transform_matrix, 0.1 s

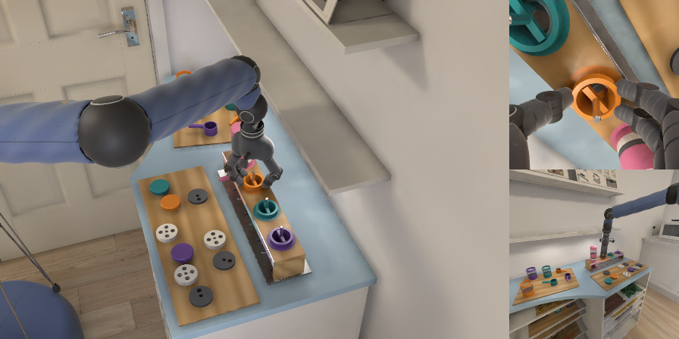R 842 -363 103, 6 10 -99, -69 72 3, 46, tips 0 -35 176, 15 33 178, -15 35 178. Camera 363 -1403 1152, 31 68 -66, 90 -43 -1
matrix: -0.720 -0.691 0.063 0.842 -0.684 0.722 0.104 -0.363 -0.117 0.031 -0.993 0.103; gripper: 0.046; thumb: 0.000 -0.035 0.176; index: 0.015 0.033 0.178; middle: -0.015 0.035 0.178

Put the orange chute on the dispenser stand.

matrix: -0.720 -0.691 0.064 0.843 -0.684 0.722 0.104 -0.363 -0.118 0.031 -0.993 0.103; gripper: 0.031; thumb: 0.000 -0.013 0.169; index: 0.015 0.017 0.173; middle: -0.015 0.018 0.173
